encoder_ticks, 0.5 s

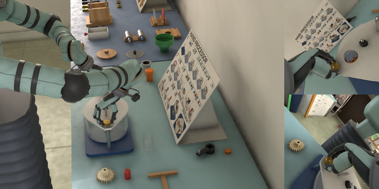R joints 73 27 -83 66 151 -119 -92, 415 -104 139, 0 -1 -100, -100 -6 0, 20, tips 12 24 104, 20 56 105, 5 57 105. L joints 41 39 -61 118 53 -109 114, 413 107 139, 0 0 -100, -100 -6 0, 20, tips 13 -23 104, 20 -56 106, 6 -56 105. Torso joints 374. Base. Camera 401 -1394 1082, 9 83 -55, 99 -13 -4
2881,2360,1101,2798,3761,689,1004,20,12,24,104,20,56,105,5,57,105,2519,2496,1350,3395,2645,809,3344,20,13,-23,104,20,-56,106,6,-56,105,374,0,0,2048

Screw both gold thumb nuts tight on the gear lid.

2784,2560,1164,3011,3597,1203,1347,5,14,35,100,19,49,103,5,49,102,2670,2688,1201,3312,2871,1520,2328,5,14,-36,100,19,-46,103,5,-49,102,375,0,0,2048
